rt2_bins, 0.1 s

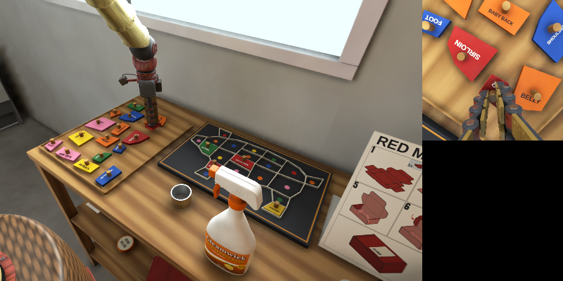R 606 380 922, 1 0 -100, 57 82 1, 10. Base. Camera 216 -310 1450, 57 54 -63, 72 -69 6

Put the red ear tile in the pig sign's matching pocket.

0 136 120 134 128 128 142 255 128 128 128
